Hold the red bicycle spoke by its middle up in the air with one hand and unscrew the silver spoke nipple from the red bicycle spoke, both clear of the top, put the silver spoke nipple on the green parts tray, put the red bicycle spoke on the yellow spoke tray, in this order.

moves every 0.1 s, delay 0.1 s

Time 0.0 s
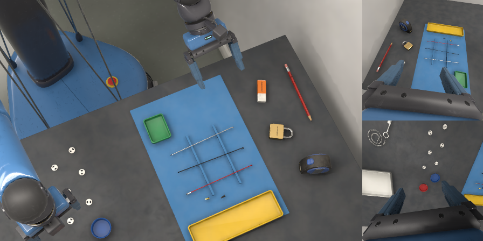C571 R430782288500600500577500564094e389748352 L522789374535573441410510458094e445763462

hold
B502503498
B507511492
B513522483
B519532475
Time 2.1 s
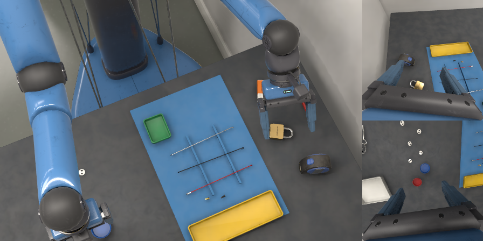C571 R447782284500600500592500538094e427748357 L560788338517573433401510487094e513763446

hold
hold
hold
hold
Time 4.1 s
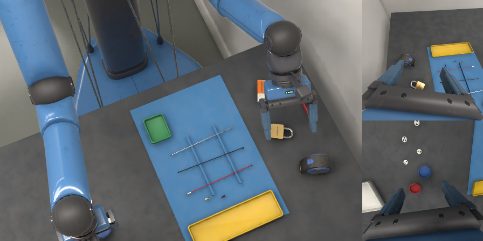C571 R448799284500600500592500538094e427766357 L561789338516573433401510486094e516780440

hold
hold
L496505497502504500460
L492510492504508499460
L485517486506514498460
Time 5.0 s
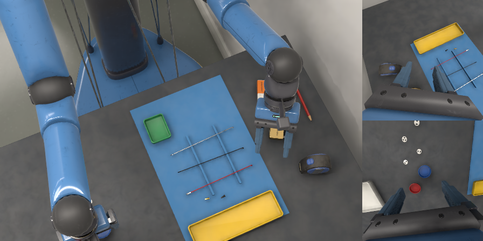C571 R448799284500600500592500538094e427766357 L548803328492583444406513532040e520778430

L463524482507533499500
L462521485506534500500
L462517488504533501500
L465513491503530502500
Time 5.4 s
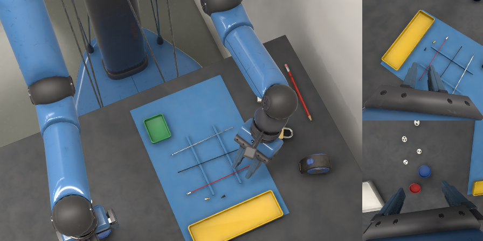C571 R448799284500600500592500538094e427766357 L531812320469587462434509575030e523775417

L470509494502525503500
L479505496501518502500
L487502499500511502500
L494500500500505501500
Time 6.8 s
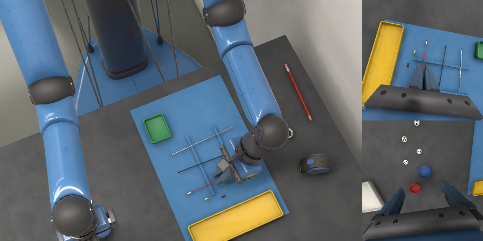C571 R448799284500600500592500538094e427766357 L520821318456587476460505591009e524772409

L500506500
L500503500499499500500
L500501500
L500500500500500500500
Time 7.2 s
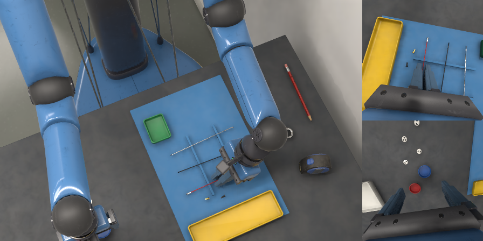C571 R448799284500600500592500538094e427766357 L520823318456586475459506591009e524772410

L500500500
L500500500500500500491
hold
hold
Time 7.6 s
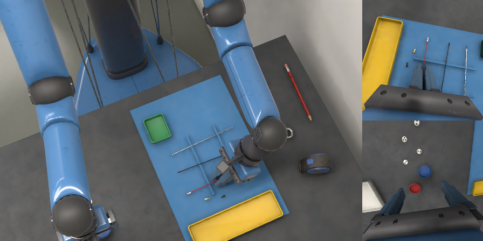C571 R448799284500600500592500538094e427766357 L520823318456586475459506591009e524772410

hold
hold
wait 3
R506502503500502497460 L500496501
R513505508501504492460 L500491501
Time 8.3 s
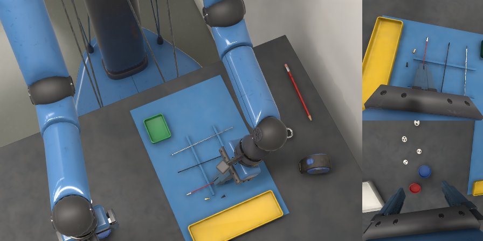C571 R448799284501600500592499538094e427766358 L520823318456586475459506591001e524772410

R523508515502507486460 L499483502498501501500
R533510521504511480460 L497476504496502503500
R541507529507514475460 L495472508492504505500
R545502535511516471460 L494469511488506507500
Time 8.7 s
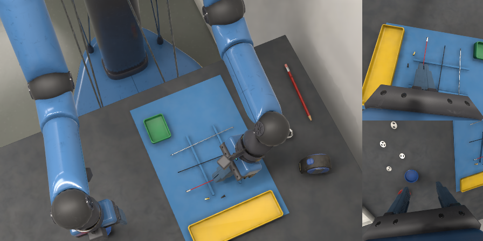C571 R460803291525597503594475525053e424770365 L520815319453584472461509592001e523773413

R546493539515517470500 L493467513487507509500
R543485540518518470500 L492467513486507510500
R539477540522517470500 L492469513486507509500
R533471539524515470500 L493471513487506508500
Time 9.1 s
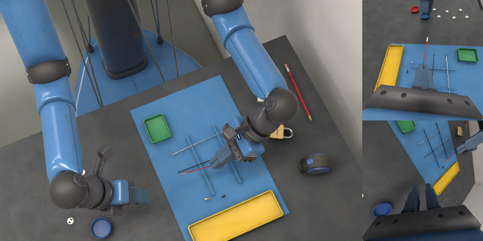C571 R479799308565575511576435491020e420776378 L517801325440570462468523592001e523776421

R525468535524513474500 L494477510490504507500
R518469530523510478500 L496485506494503505500
R511475521517506484500 L498493503
R505483512511503489500
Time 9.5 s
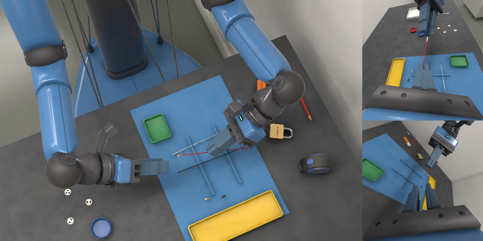C571 R489786322589542516545422455020e418779389 L514792329432559457471532590001e523777425

R502492505506502494500
R501498501
hold
hold
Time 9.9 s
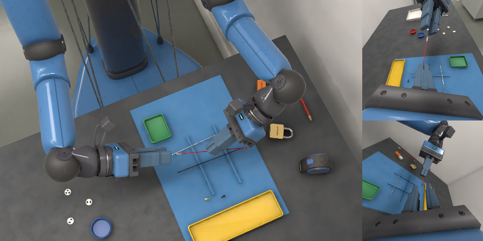C571 R490783324592534517538423448020e417779390 L514792329432559457471532590001e523777425

hold
R502500501500500500493
R504501501
R508503502500499500500
R511503502
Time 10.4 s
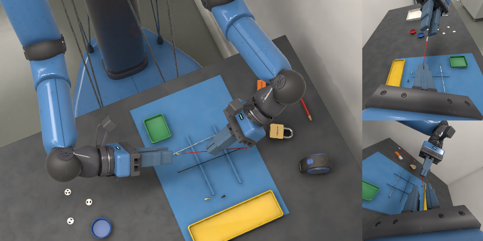C571 R492784325592534517538423449020e417779390 L514792329432559457471532590001e523777425

R512503502
R511504503
R508503502
R505502501
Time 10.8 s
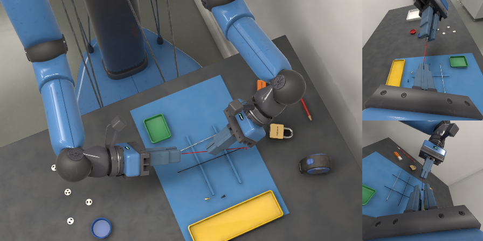C571 R497785326592534518538423449013e418779390 L514792329432559457471532590001e523777425

hold
hold
R500499500500500500487
hold
hold
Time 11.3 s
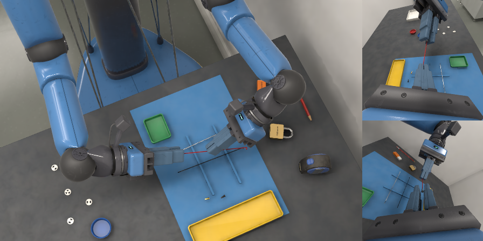C571 R498785326592534518538423449013e418779390 L514792329432559457471532590001e523777425

R500500501
L500500500
hold
hold
R500500500479492496500
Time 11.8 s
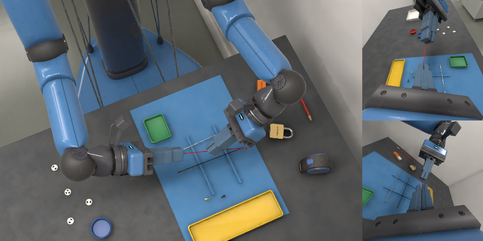C571 R498786326592534518538423449005e418779390 L514792329432559457471532590001e523777425

R500500500457484491500
R500500500449481490500
R500499500449481490500
R500499500449481490500
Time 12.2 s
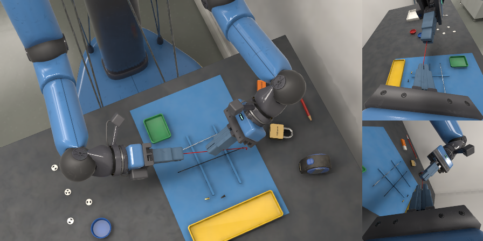C571 R498786326592534518533406512005e418779390 L514792329432559457471532590001e523777425

R500500500448481489500
R500500500448481489500
R500500500449481490500
R500500500449481490500
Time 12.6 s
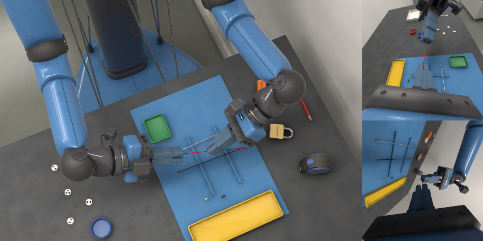C571 R498786326592534518505442581005e418779390 L514792329432559457471532590001e523777425

R500500500449481490500
R500499500449481489500
R500499501448481489500
R500500501448481489500
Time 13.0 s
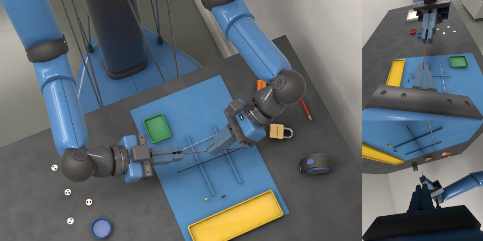C571 R498785326592534518474518595005e418779390 L514792329432559457471532590001e523777425

R500500500449481489500
R500499500449481490500
R500499500449482490500
R500500500449481489500
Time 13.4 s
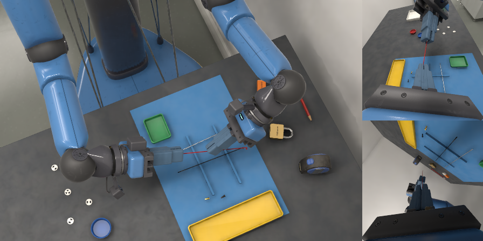C571 R498785326592535518461581543005e418779390 L514792329432559457471532590001e523777425

R500500500452482489510
R500499500470489493508
hold
hold
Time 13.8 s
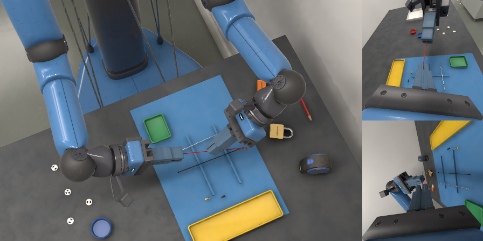C571 R498785326592534518468594485012e418779390 L514792329432559457471532590001e523777425

R500500501500500500500
hold
R500500500
hold
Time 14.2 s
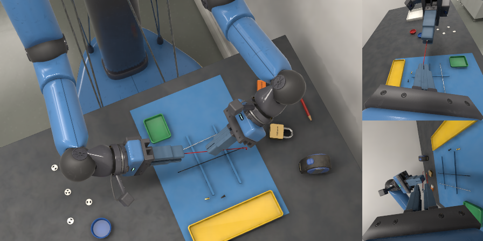C571 R498785326592534518468594485013e418779390 L514792329432559457471532590001e523777425

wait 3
R500500500523509505500
R500500500546517510500
R500500500553519511500
R500500500554520511500
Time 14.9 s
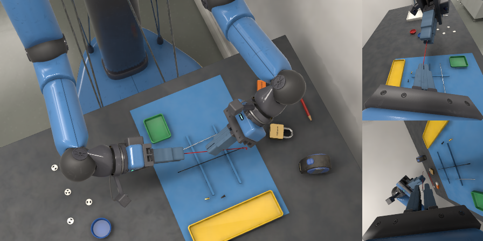C571 R498786326592534518462587532013e418779390 L514792329432559457471532590001e523777425

R500500500554520511500
R500499500554520511500
R500499500554520511500
R500500500554520511500
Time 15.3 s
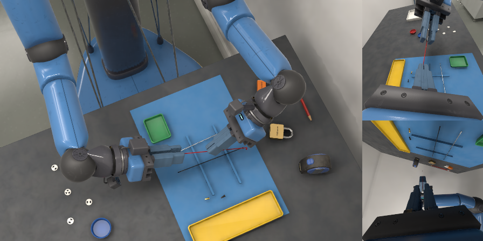C571 R498785325592534518473525593013e418779390 L514792329432559457471532590001e523777425

R500500500554520511500
R500500500554520511500
R500500501554520511500
R500500501554520511500
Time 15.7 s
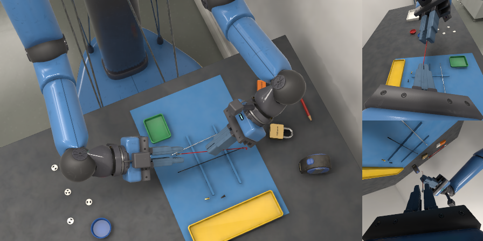C571 R498786325592534518504445584013e418779390 L514792329432559457471532590001e523777425

R500500500554520511500
R500499500554520511500
R500499500554520511500
R500500500554520511500
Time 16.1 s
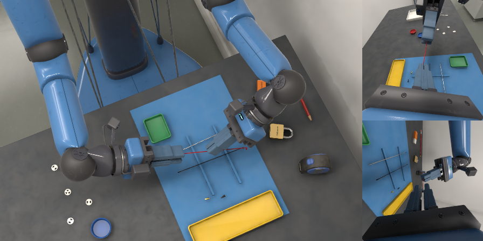C571 R498786326592534518533406511013e418779390 L514792329432559457471532590001e523777425

R500500500554520511500
R500500500554520511500
R500500500553520510500
R500499500554520510500
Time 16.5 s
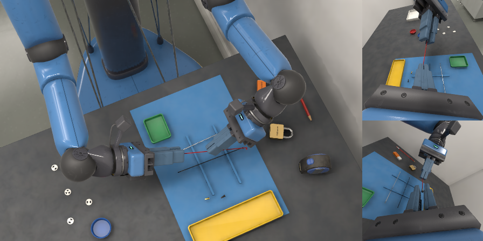C571 R498786325592535518537438431013e418779390 L514792329432559457471532590001e523777425

R499499500554520511500
R499500500554520511500
R500500500554521511500
R500500500554521511500
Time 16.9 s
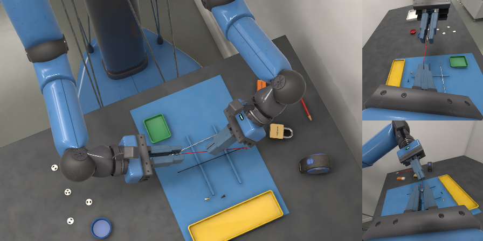C571 R498786325592534518513516402013e418779390 L514792329432559457471532590001e523777425

R500500500554520511500
R500500500550518510487
R500499500531512506500
hold
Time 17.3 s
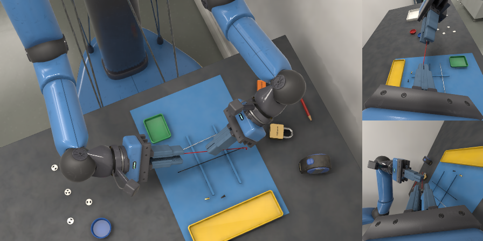C571 R498786325592534518482579441013e418779390 L514792329432559457471532590001e523777425

hold
hold
hold
R500500500496498499500
